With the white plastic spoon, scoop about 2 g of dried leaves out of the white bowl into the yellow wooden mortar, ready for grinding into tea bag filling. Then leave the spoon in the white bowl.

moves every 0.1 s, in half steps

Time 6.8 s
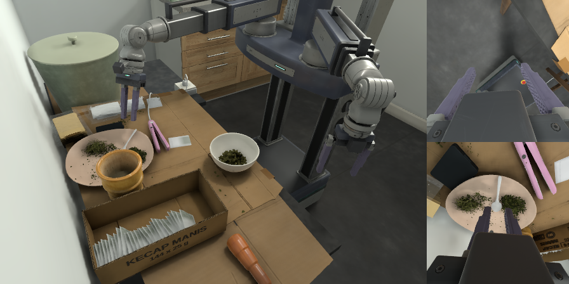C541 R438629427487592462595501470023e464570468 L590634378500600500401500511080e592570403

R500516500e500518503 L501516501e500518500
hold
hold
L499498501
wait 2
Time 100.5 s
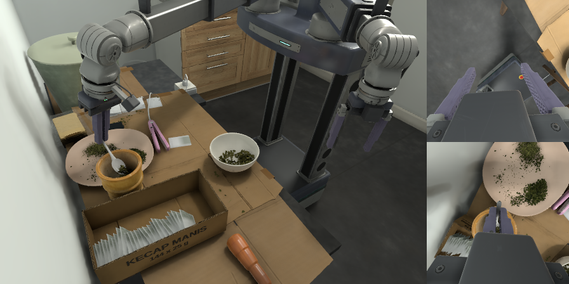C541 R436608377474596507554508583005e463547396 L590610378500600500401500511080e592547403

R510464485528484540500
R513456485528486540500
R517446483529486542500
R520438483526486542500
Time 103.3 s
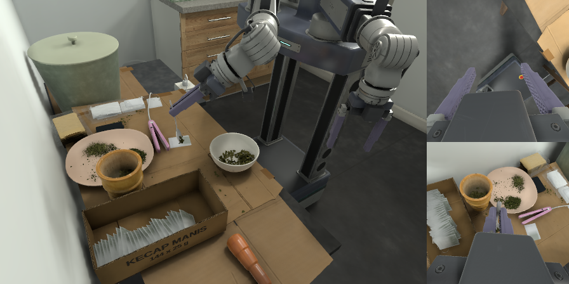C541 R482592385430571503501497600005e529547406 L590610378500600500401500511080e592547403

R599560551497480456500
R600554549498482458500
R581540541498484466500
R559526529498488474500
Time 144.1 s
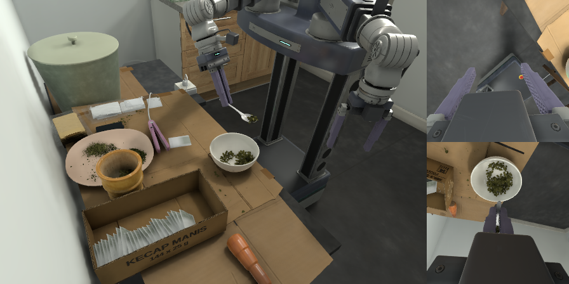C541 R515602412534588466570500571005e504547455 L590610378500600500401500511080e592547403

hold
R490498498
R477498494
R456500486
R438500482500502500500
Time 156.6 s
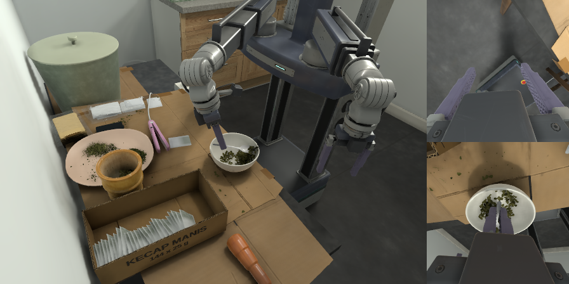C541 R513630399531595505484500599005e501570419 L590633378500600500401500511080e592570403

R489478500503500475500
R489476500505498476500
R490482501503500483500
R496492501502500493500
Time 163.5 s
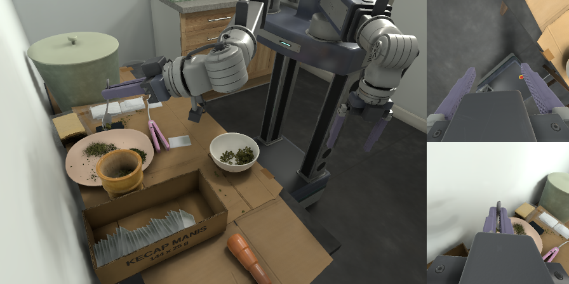C541 R450569368409534523524499597005e513547378 L590610378500600500401500511080e592547404

hold
hold
R518512516496504493500
R540528536493510487500
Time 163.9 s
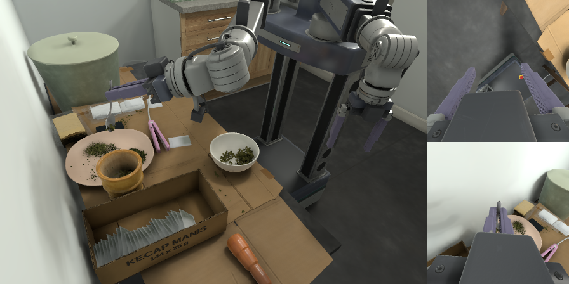C541 R453571370410537524526500597005e514547379 L590610378500600500401500511080e592547404

R567544558488514479500
R583558572485520473500
R592564581484522469500
R596564582482524467500
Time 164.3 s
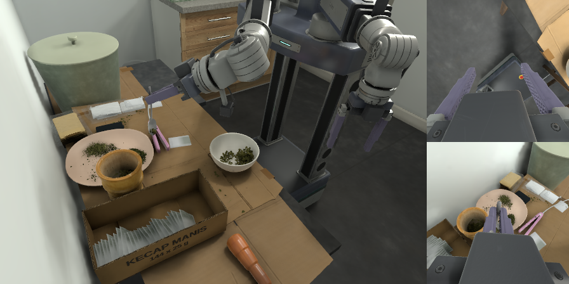C541 R468581382421553530537504593005e522547388 L590610378500600500401500511080e592547404

R596560582482522467500
R597558584482522467500
R599556585482524467500
R599550585482524467500
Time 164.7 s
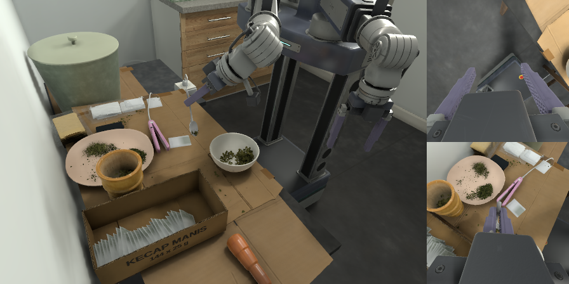C541 R491594401442575533554505584005e530547404 L590610378500600500401500511080e592547404

R600546584484522469500
R597542584484522469500
R582532571485518473500
R558522549489514480500
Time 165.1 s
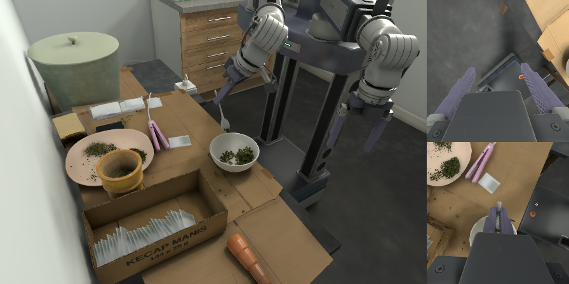C541 R508602416461586531565502576005e536547421 L590610378500600500401500511080e592547403

R531510526495508489500
R510502510
hold
hold
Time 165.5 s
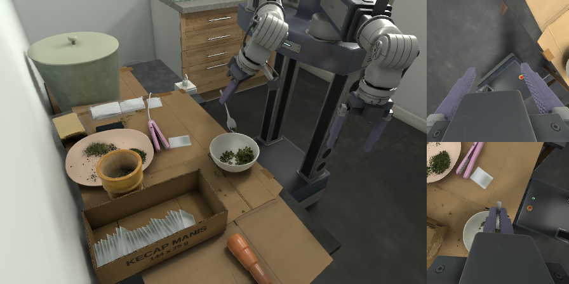C541 R512603419466589531568500574005e536547425 L590610378500600500401500511080e592547403

hold
R499504501e500506500 L499504501e499506499
R499518501e500520500 L499518501e499520499
R499536501e499536501 L499536501e499536499
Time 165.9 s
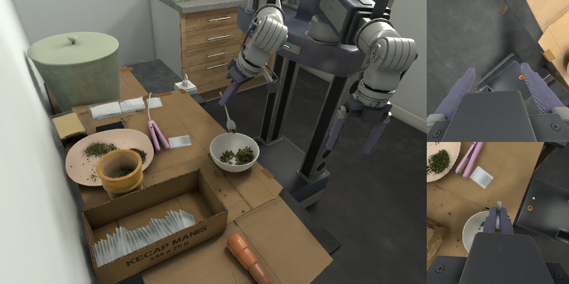C541 R512605419466589531568500574005e536549425 L590612378500600500401500511080e592549403

R499550501e497546503 L499550501e499546499
R499560501e494548506 L499560501e499548499
R499558501e496548504 L499556501e499548499
R499554501e497546503 L499556501e500546500
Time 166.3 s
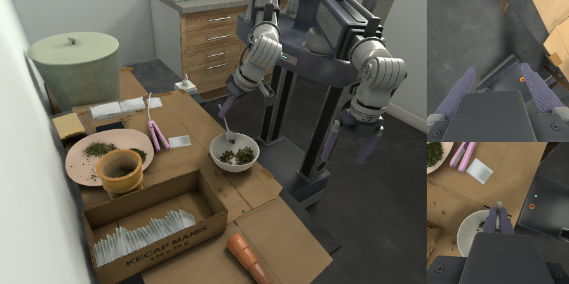C541 R512617419467590529568500574005e536559425 L590623378500600500401500511080e592559403

R499554501e499546501 L499558501e500546500
R499552501e500546500 L499554501e500546500
R499544501e503546497 L499546501e500546500
R499526501e504530496 L499528501e500530500
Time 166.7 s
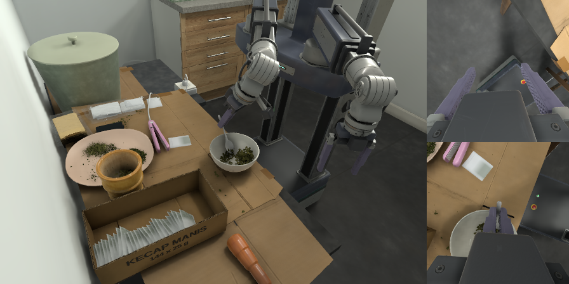C541 R512626419466589530568500574005e536569425 L590633378500600500401500511080e592569403

hold
hold
hold
hold
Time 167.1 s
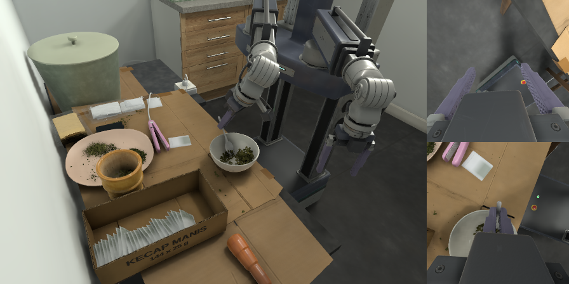C541 R512626419466589530568500574005e536570425 L590633378500600500401500511080e592570403

hold
R499504501497500497500
R500508500493500493500
R501510501492500491500
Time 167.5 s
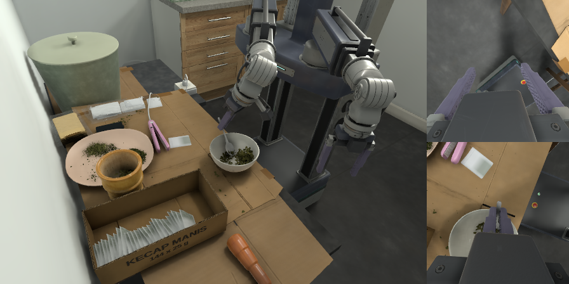C541 R512627419468590529568501574005e535570426 L590633378500600500401500511080e592570403

R501510501490500490500
R500510500490500490500
R500510500490500490500
R501508499492500491500
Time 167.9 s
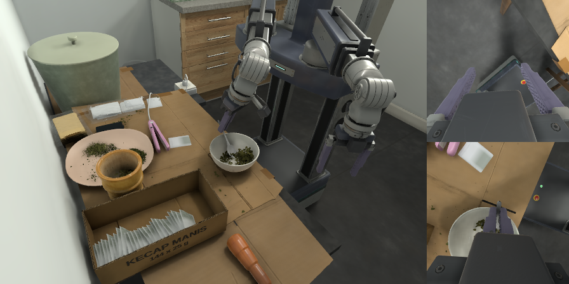C541 R512629418475594522568501574005e532570429 L590633378500600500401500511080e592570403

R501506499493500493500
R503504497493500493500
R503504497493500493500
R504504496496500493500
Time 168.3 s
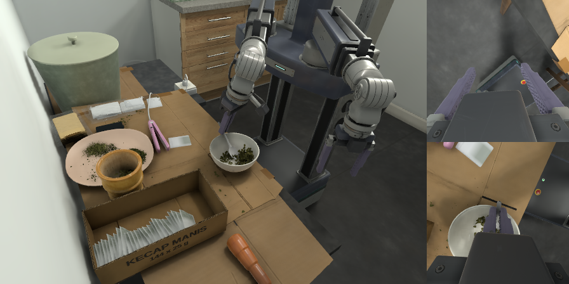C541 R513631418480596518568501574005e530570431 L590633378500600500401500511080e592570403

R504502496494500494500
R504502496494500494500
R504502496494500494500
R503502494496500496500
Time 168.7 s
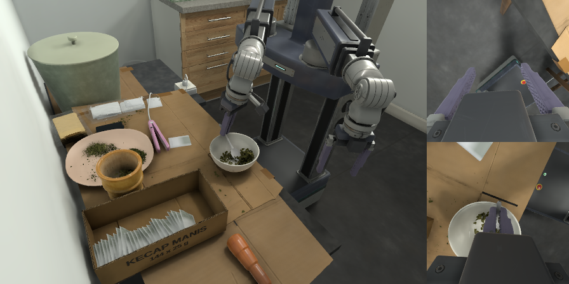C541 R514632417484598515568500574005e529570432 L590633378500600500401500511080e592570403

R503502494496500496500
R503502494494500494500
R501502496494500494500
R503502497493500493500
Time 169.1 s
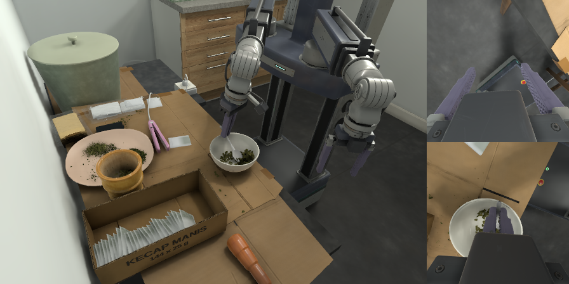C541 R515632415488599511568500574005e528570433 L590633378500600500401500511080e592570403

R503502497493500493500
R500502497492500491500
R500502497492498491500
R500500497492498491500
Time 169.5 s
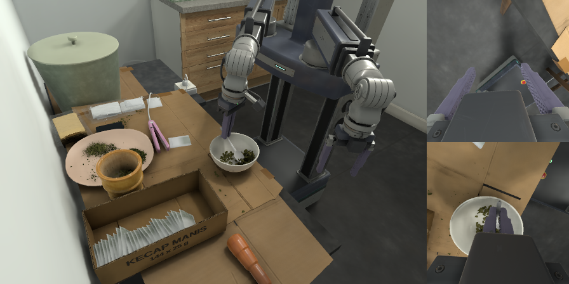C541 R515633414494600505567501574005e526570435 L590633378500600500401500511080e592570403

R501500496493500493500
R500500494493500493500
R500500494493500493500
R501498496492500491500
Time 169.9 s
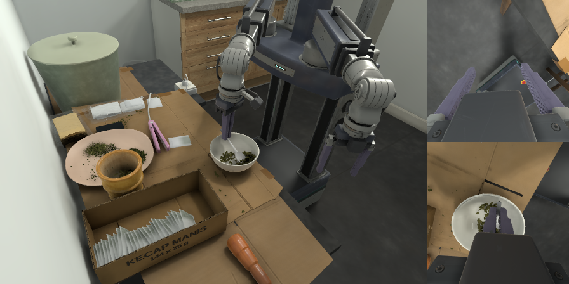C541 R516633413499600500567501574005e523570437 L590633378500600500401500511080e592570403

R501498496493500493500
R500498497495500491500
R500498497495500491500
R500498497493500493500
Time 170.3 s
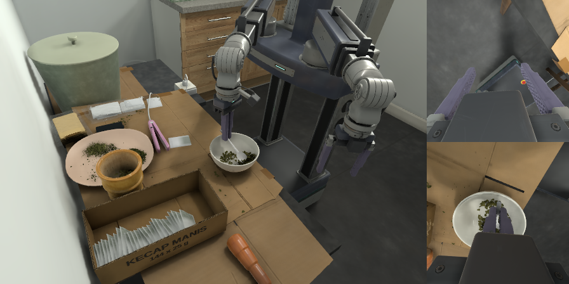C541 R516633412505600496567500574005e520570439 L590633378500600500401500511080e592570403

R501498496494500494500
R501496496494500494500
R501496496493500493500
R500496497493500493500
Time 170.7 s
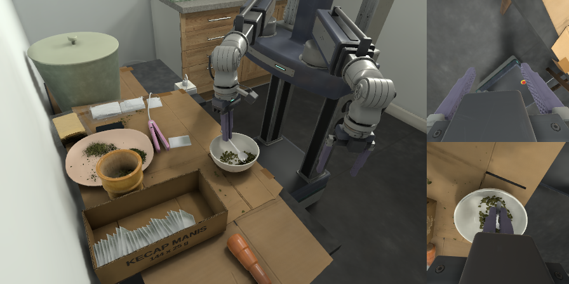C541 R516633411509599491567500574005e519570440 L590633378500600500401500511080e592570403

R499496499493500493500
R497496497493500493500
R499494499493500493500
R499494499493500493500
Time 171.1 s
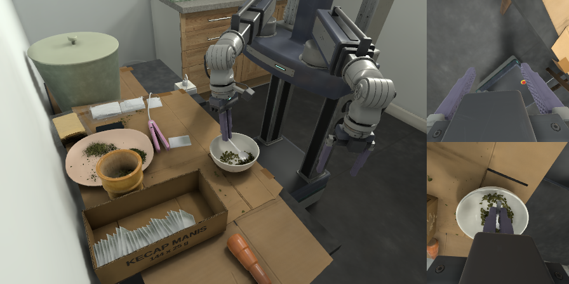C541 R516632410514598487567500574005e516570442 L590633378500600500401500511080e592570403

R500494500494500494500
R499494499494500494500
R499494499493500493500
R499492501490500490500
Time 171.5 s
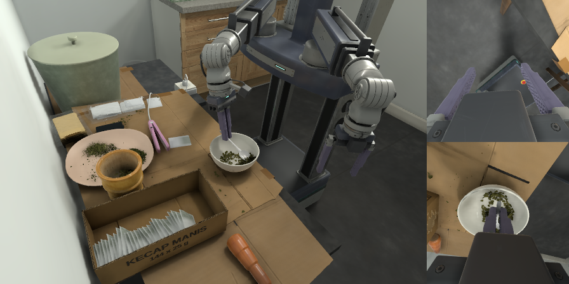C541 R516631410518597483567500574005e514570444 L590633378500600500401500511080e592570403

R497488503488500487500
R494484506485500484500
R493480507485500481500
R491476508483500480500
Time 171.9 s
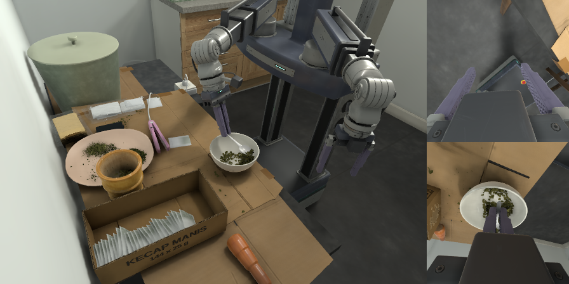C541 R515628411530592473567500574005e508570450 L590633378500600500401500511080e592570403

R491476508483500483500
R493482507489500488500
hold
hold
